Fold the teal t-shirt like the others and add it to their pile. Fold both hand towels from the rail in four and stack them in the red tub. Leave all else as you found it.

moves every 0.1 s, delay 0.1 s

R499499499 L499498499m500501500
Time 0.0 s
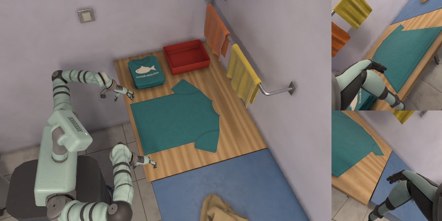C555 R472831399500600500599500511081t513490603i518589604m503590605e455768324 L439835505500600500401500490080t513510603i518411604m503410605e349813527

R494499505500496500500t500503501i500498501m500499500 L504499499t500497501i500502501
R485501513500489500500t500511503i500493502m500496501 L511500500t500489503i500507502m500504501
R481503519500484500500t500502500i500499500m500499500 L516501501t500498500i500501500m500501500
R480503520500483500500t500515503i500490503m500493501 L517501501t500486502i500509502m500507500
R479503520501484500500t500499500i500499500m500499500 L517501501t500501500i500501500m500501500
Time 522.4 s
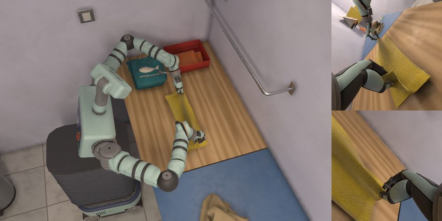C555 R541851445498600499596502528002t514534604i518548605m503547604e499796366 L518850530507600504456500590000t514464603i518452605m504451605e442798583

R504506501501500499500 L504508501
R504506501 L504508501
R503506500500500499500 L504507501
R503505500 L503506501
R502505500 L501505501
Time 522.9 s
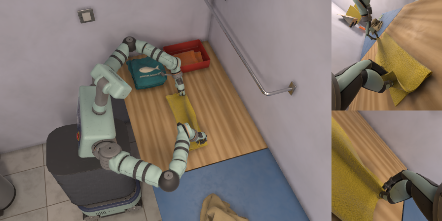C555 R544855446500600500596501528002t514534604i518548605m503548604e500799367 L521855530507600504456500590000t514464603i518452605m504451605e445801582

R501504500 L501505500
R500502500501500499500
L499500500
hold
R499498499 L499498500
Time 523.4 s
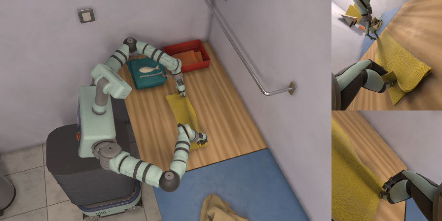C555 R545857446500600501596500528002t514534604i518548605m503548604e500800368 L522857531507600504456500590000t514464603i518452605m504451605e446802582

hold
R499500499 L499500500500502499500
R499502499 L499502499500505499500
R499503499 L498502499500506500500
R499503499 L498502500500506500500
R499503500 L499502500500506500500
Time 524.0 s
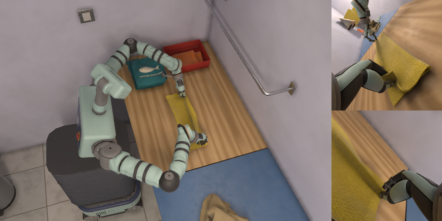C555 R545859446500600500596500528002t514534604i518548605m503547604e500801368 L522858531508600503461500592000t514464603i518452605m504451605e446804582

R499503500 L499502500500505500500
R501502500t500509497i499493497m501498499 L498501501500503500500t500494498i499507498m500502499
R502500500t499500499i499498499m500501500 L498499503t499502500i500501499m500499500
R502499500t498490501i500506500m500507501 L498497504t499513501i500492500m500492500
R502499500t498493501i500502500m500503501 L497497504t499509501i500497500m500498500
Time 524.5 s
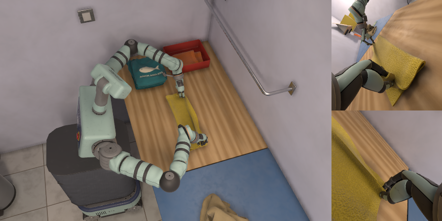C555 R546860446500600500596500528002t514534603i518549605m504548605e500802368 L522860531509600503468500595001t513464603i517452605m504450605e447805581

R503498500t498487501i500508500m500508501 L497497503t500514501i500491500m500494500
R502498501t500495500i500503500m500502500 L498497503t500506501i500497501m500498501
R502498501t500492500i500507500m500507500 L498497503t500509500i500492500m500493500
R503498501t500499500i500502500m500502500 L498497503t500502500i500498500m500498500
R503497501t500494500i500506500m500507500 L498497503t500507500i500493500m500493500
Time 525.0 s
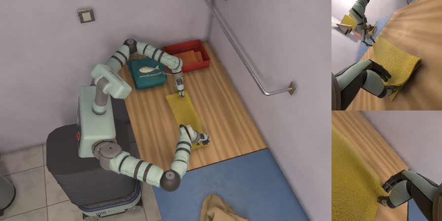C555 R547860446500600500596500528021t513522604i518556605m503555605e501802369 L521859534508600503468500595022t513478604i518443605m504443605e445805582

R502497500t500492500i500508500m500509500 L498497503t500510500i500490500m500490500
R500493500i500508500m500508500 L498494502
R499489500 L498490500
R499486499 L499488499
R499485499 L499489499
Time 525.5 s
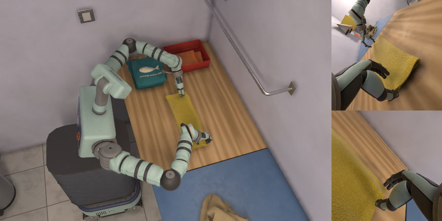C555 R549858447500600500596500528039t512514604i518565605m503565606e501801370 L520857535509600503468500595044t512489604i518432605m504432605e444804583

R499489500 L499493499
L499496500
L499498500
hold
R499497499t500497500i500502500m500502500
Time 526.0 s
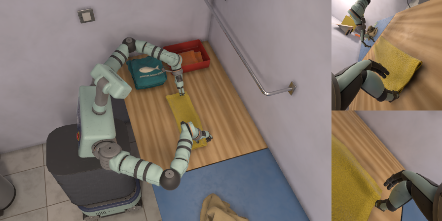C555 R549854447500600500596500528040t512513604i518566605m503566606e501800369 L520854535508600503468500595046t512490604i518431605m504431605e444803583

R499487497500498498500 L496500500498500502500
R500477496501497496500i500502500 L493502501496500503500
R500473495501497496500t500497500i500503500m500503500 L493503502495500503500
R501472492501497496500 L493504502495500503500
R501472489502496496500t500495500i500505500m500505500 L494504501496500503500
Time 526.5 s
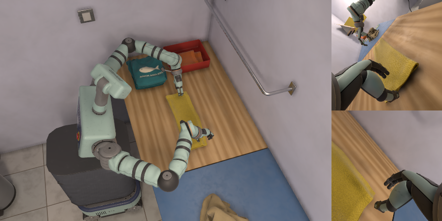C555 R549845445505600502595494532047t512510604i518569605m503569606e499796367 L518856536504600497468504595046t512490604i518431605m504431605e443804583

R502470486502494496500t500498500i500502500m500502500 L495504501496500503500
R503467478502493495500t500494500i500506500m500506500 L496503500495500503500
R504466470503492495500t501498500i500502500m500502500 L497503500495500503500
R504467464503491495500t501493500i500507500m500507500 L497503499
R505468460502490495500t500498500i500502500m500502500 L498503499
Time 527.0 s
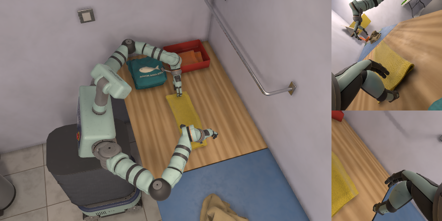C555 R551828433514599507589484544057t512505604i518574605m503574606e490792356 L516859536499599488468511594046t512490604i518431605m504431605e442807584

R504470462503491495500t500493500i500507500m500507500 L498503499
R504474466503491495500t500498500i500502500m500502500 L498504499
R503477468503491496500t500493500i500507500m500507500 L498504500
R502479469503492496500t500497500i500502500m500503500 L499503500
R501481469503492496500t500493499i500507499m500508499 L499503500e504500498
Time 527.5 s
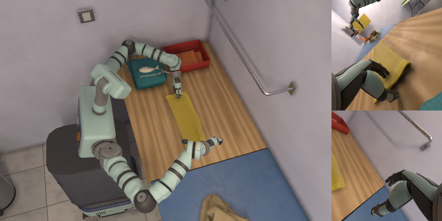C555 R554813414521597516578474557072t513497605i518582606m503581606e476789343 L515861536498599488468511594046t512490604i518431605m504431605e442808584

R500484472502492496500t500493499i500506499m500507500 L499503500
R500490483501495497500
hold
hold
R499499501 L499500500
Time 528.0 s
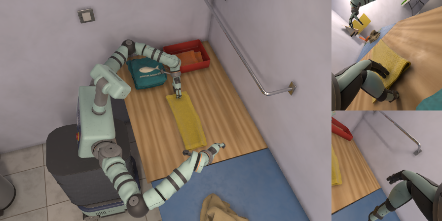C555 R555808405524595521571468563081t512490603i518589604m503589606e469788339 L516862536499599488468511594046t513490604i518432605m504432605e442808584

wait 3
R499499501
hold
hold
Lm499499501
Lt500500501
L499500499t500498500i500501500m500500501
L500500498499500500500t500493500i500504500m500502500
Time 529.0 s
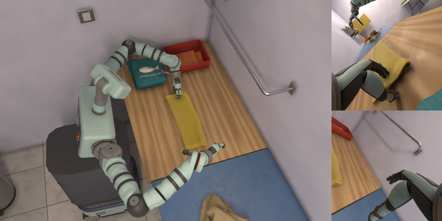C555 R555808405524595521571468563081t512489603i518589604m503589606e469788339 L516862536499599488468511594046t513490604i518432605m503432605e443808584

L500501497498500500500t501487498i500507499m500503499
L500501496498500500500t501481497i500511499m500505499
L500500496498500499500i500510499m500505499
L500500496498500499500t501486497i500511499m500506500
L500500497498500499500t501489497i500510498m500507499
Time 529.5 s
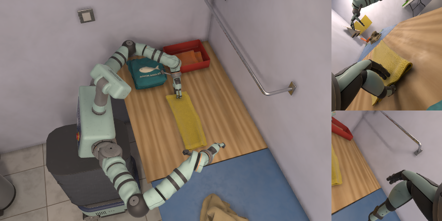C555 R555808405524595521571469563081t512489603i518589604m503589606e470788339 L516862534499599485468514594022t513474602i518440604m503437604e443809584

L500500497i500509498m500506500
L500500496t500492498i500508498m500506499
L500500496i500507499m500505500
R499499500 L500501497t500493498m500505499
Lt500493498i499506499m500505500
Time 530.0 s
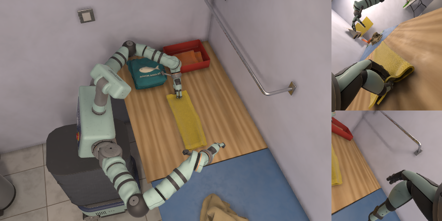C555 R554808405524595521571468563081t512489603i518589604m503589606e469788339 L517862532500599484468516593006t514466601i518450603m503445604e443810583

Lt500492497i499506498m500505499
Lt500491497
Li500507498m500505499
Lt500491497
Lt500490497m501505499
Li500507497m501506498
Li500508497
Lt500489495
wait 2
L498497500t500489496
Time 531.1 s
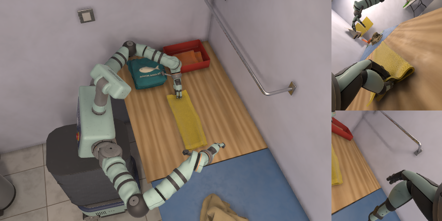C555 R554808405524595521571468563081t512489603i518589604m503589606e469788339 L517862532500599483468516593003t514465602i518452604m504447604e444810583

L498494499
L499491498501500500500m500506499
L500489498i499509497
L500487497t500489495
L500487496t500488495m500504499
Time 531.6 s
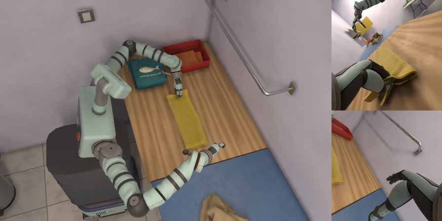C555 R555808405524595521571469563081t512489603i518589604m503589606e469788339 L517859531500599484468515594001t514465602i518452604m504451604e444808583

L500487495i499510497
L500487495501500500500
L501486495m500504498
L501485494502501499500t501486494i499510496
L501484492503501499500m500504498
